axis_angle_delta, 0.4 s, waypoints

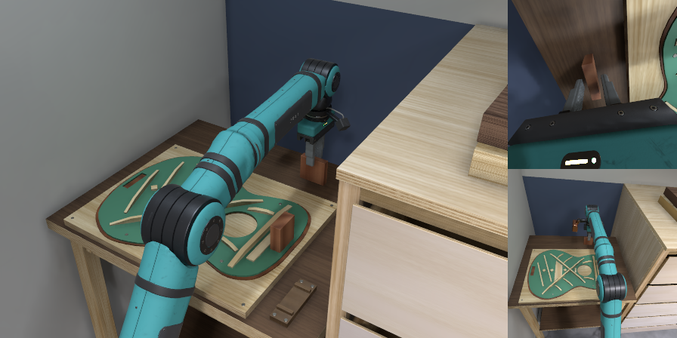R 918 -257 48, 0 0 -100, -93 36 0, 32. Camera -284 -397 822, 80 20 -56, 23 -97 -2

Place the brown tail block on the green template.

position: 0.0 -0.1 -2.0; gripper: 3.3
